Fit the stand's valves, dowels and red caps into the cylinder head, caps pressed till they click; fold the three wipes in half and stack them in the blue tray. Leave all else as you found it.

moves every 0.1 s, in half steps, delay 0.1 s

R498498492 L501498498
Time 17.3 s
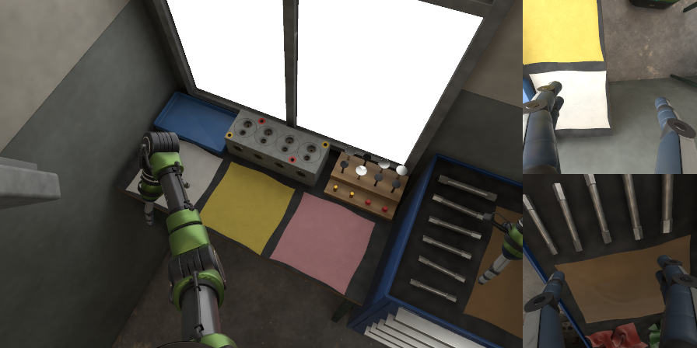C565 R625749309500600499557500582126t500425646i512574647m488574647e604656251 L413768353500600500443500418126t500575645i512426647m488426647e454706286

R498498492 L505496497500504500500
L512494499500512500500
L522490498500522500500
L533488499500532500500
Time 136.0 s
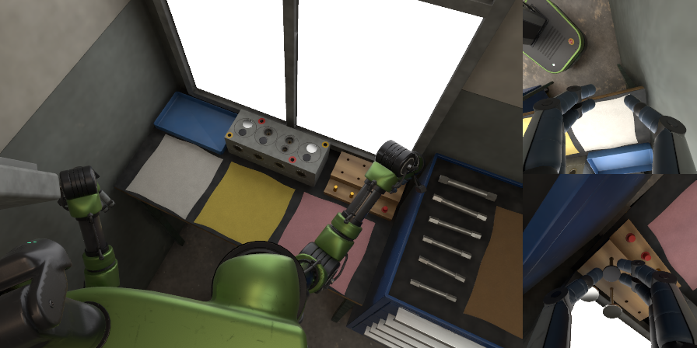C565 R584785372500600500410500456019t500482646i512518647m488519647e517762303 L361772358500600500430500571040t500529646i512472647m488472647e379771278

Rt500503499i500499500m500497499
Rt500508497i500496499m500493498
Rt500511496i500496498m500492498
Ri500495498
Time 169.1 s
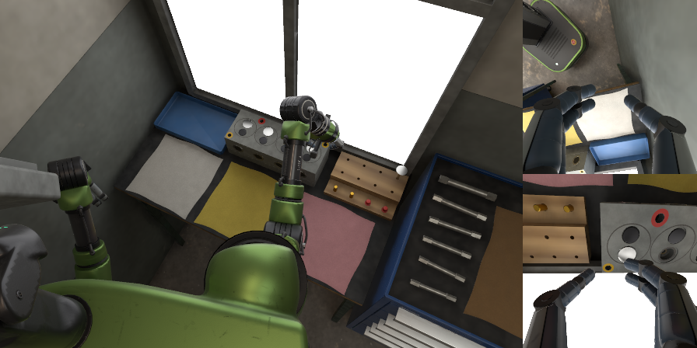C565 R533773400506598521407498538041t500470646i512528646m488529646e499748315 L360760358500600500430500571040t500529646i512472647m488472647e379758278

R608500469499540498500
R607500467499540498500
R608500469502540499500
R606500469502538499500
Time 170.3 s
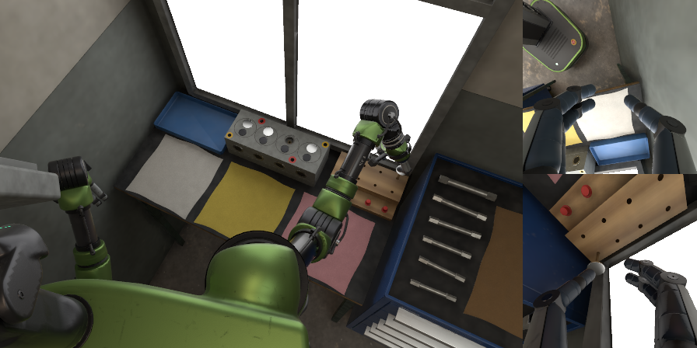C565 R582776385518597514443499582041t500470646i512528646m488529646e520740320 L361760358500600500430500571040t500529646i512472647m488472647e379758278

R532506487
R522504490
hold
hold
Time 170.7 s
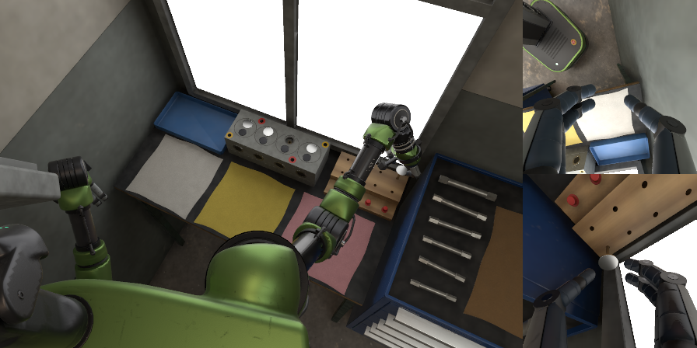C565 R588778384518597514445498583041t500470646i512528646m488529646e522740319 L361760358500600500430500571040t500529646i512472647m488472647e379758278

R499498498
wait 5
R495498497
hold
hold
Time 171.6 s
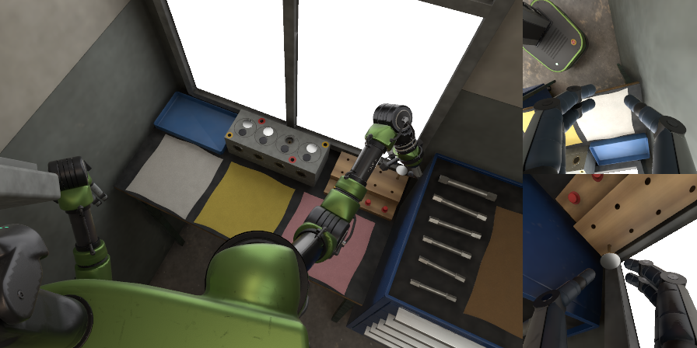C565 R588778383518597514445499583041t500470646i512528646m488529646e522740319 L361760358500600500430500571040t500529646i512472647m488472647e379758278

hold
hold
R499500498
R499506498
R499510498500502500500
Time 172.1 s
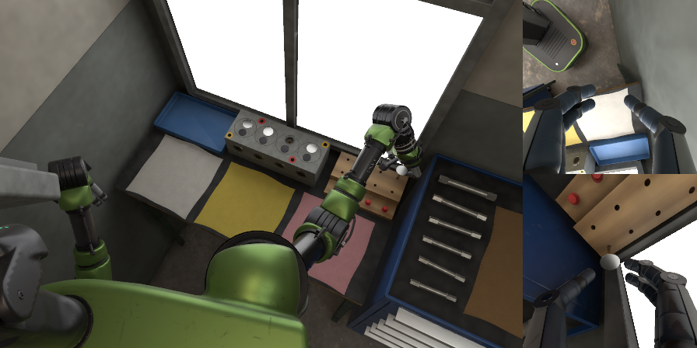C565 R588778383518597514445499583041t500470646i512528646m488529646e522740319 L361760358500600500430500571040t500529646i512472647m488472647e379758278

R499512498
R498512499
R498512499
R497512497
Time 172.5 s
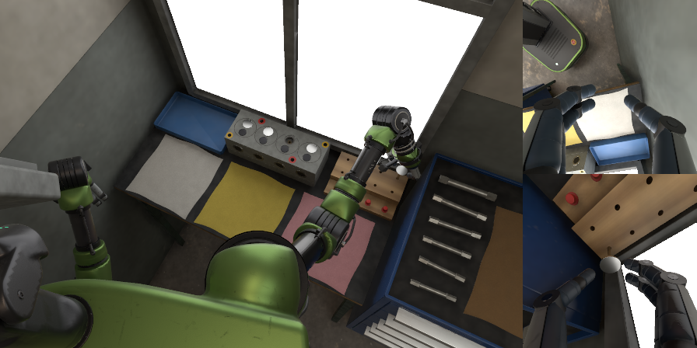C565 R588781384518597513446499584041t500470646i512528646m488529646e522740319 L361760358500600500430500571040t500529646i512472647m488472647e379758278

R499512496
R499512496
R499512498
R499512498
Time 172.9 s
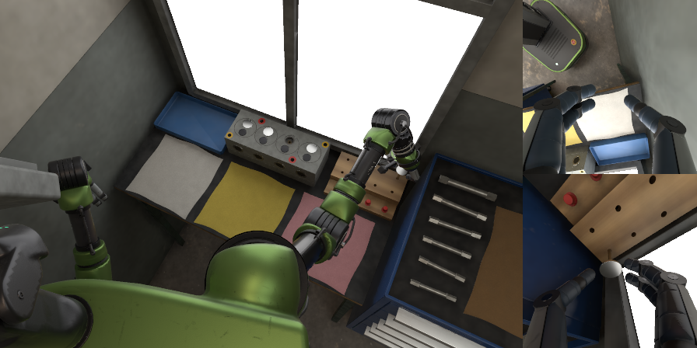C565 R588783383518597513446499584041t500470646i512528646m488529646e522740319 L361760358500600500430500571040t500529646i512472647m488472647e379758278

R499508498502500499500
R499506498
hold
hold
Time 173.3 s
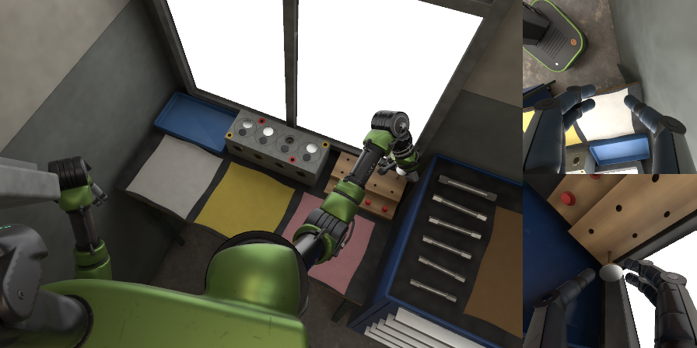C565 R588785383518597514446498584041t500470646i512528646m488529646e521740318 L361760358500600500430500571040t500529646i512472647m488472647e379758278

R498498499
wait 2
Rt500505500i500496500m500496500
hold
Rt500505500i500496500m500496500
Rt500505500i500496500m500496500
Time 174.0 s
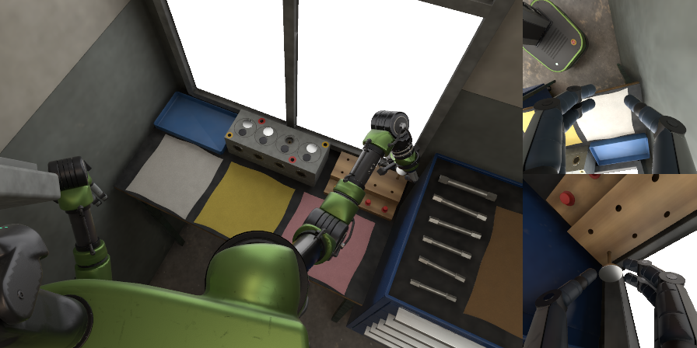C565 R588785384518597514446498584034t500474646i512525646m488526646e521740319 L361760358500600500430500571040t500529646i512472647m488472647e379758278

Rt500505500i500496500m500496500
Rt500505500i500496500m500496500
Rt500501499i500501500m500500501
Rt500505498i500497499m500497499
Rt500510496i500493498m500493497
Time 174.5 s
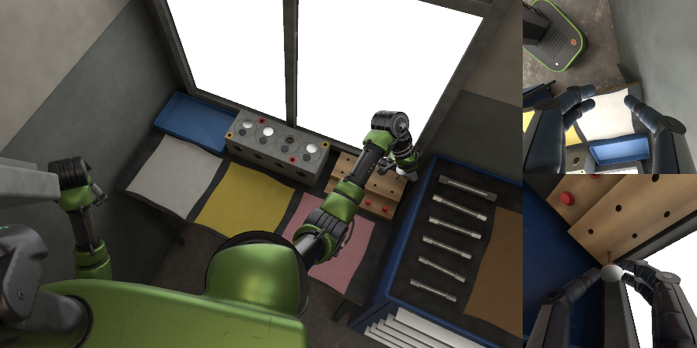C565 R588785384518597514446498584029t500478646i512523647m488524647e521740319 L361760358500600500430500571040t500529646i512472647m488472647e379758278

Rt500512496i500490497m500490497
hold
hold
R499490496
R499484496
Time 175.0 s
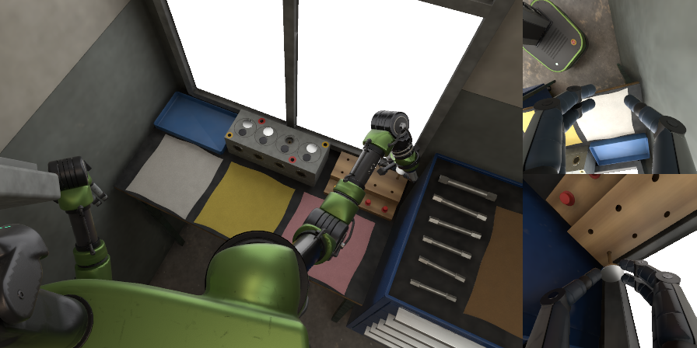C565 R588785384518597514446498584026t500480645i512522646m488523646e521740318 L361760358500600500430500571040t500529646i512472647m488472647e379758278

R499474498
R498470499
R498464499
R497464497
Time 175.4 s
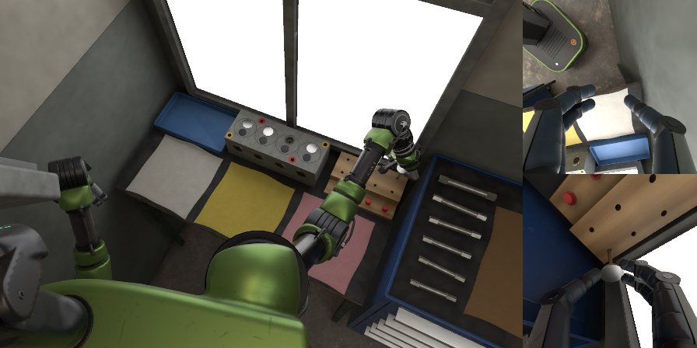C565 R588781383518597514446498584026t500480645i512522646m488523646e522740319 L361760358500600500430500571040t500529646i512472647m488472647e379758278

R498464499
R495464497500498500500
R485460500500490500500
R471454500498480501500
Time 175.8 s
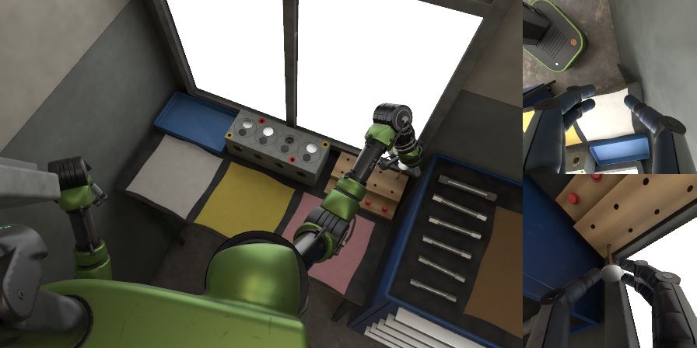C565 R588776383518597514445498584025t500480645i512522646m488523646e522740319 L361760358500600500430500571040t500529646i512472647m488472647e379758278

R459450501498472501500
R451448503498466501500m500490497
R445452504500464500500
R442460507500462500500
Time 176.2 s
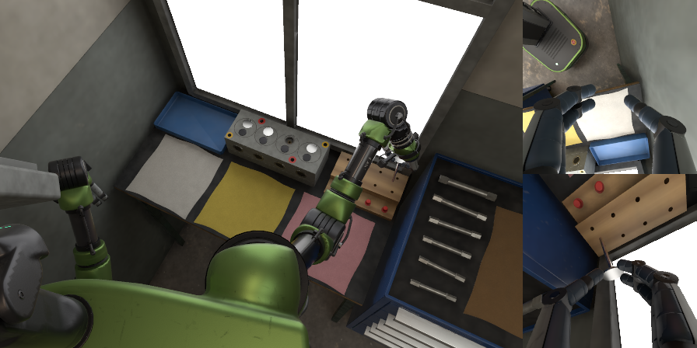C565 R581767384515598516432499573020t500483644i512518645m488522646e518742318 L361760358500600500430500571040t500529646i512472647m488472647e379758278

R440468508502462499500i500494499
R439472510502462499500
R437474511502462499500
R435474511502462499500
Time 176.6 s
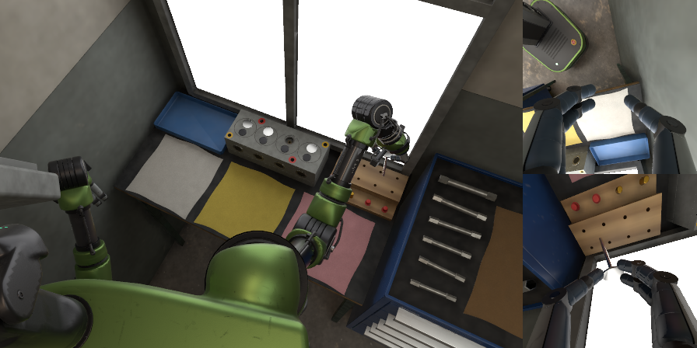C565 R571762386511597520417498556020t500483644i512518646m488522646e513745316 L361760358500600500430500571040t500529646i512472647m488472647e379758278

R433476512502462499500
R429478515502464499500
R421484523502468499500
R411490530502472499500
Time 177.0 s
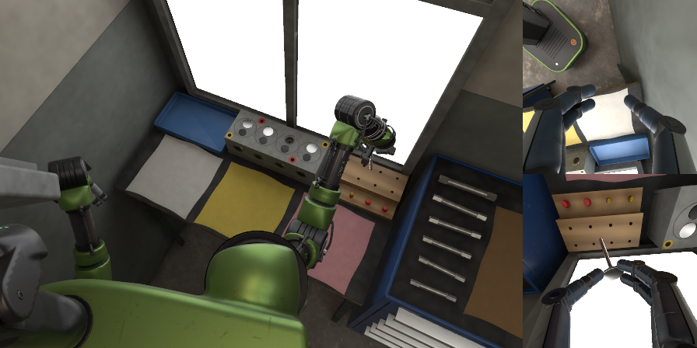C565 R559758389507597523407498536020t500483644i512518646m488522646e508747314 L361760358500600500430500571040t500529646i512472647m488472647e379758278

R400494537502474499500t500504500i500497499m500492497
R395498541500474500500
R393500541500474500500
R393500541500476500500i500498499
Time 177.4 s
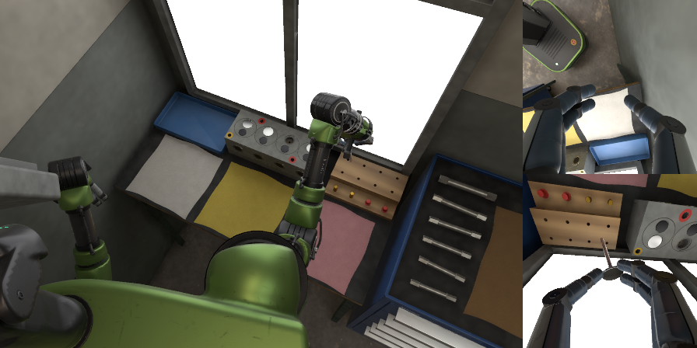C565 R542758396504597524402499521021t500482645i512518646m488521646e502748315 L361760358500600500430500571040t500529646i512472647m488472647e379758278

R393498541502476501500
R395498541502476501500
R395498541502476501500
R395500541502476501500
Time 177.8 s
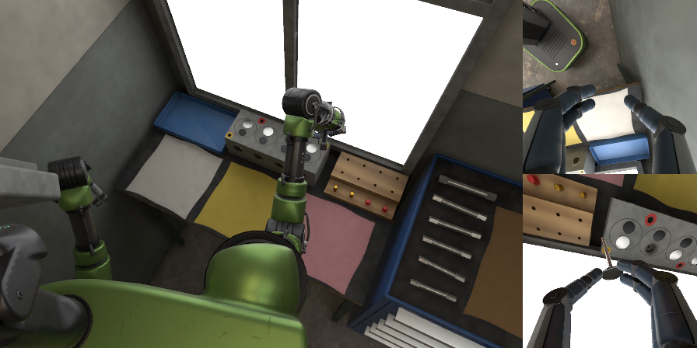C565 R524758404500597525400499506021t500481645i512518645m488521646e496747318 L360760358500600500430500571040t500529646i512472647m488472647e379758278

R403500539502476501500
R414500534500480500500
R433498526500484500500t500506498i500498500
R451498517500488500500
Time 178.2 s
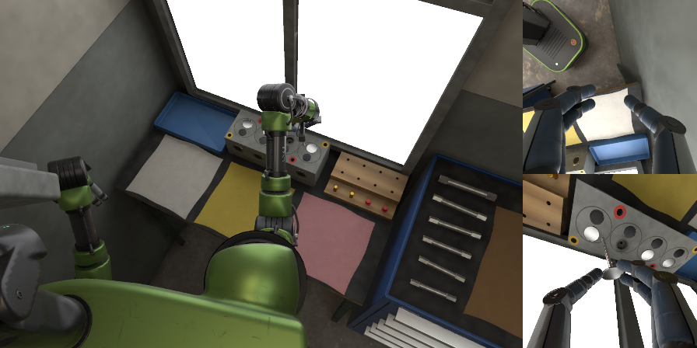C565 R508758411497597525400499493021t500481645i512518645m488521646e490745321 L360760358500600500430500571040t500529646i512472647m488472647e379758278

R472498510
hold
R498498499
hold
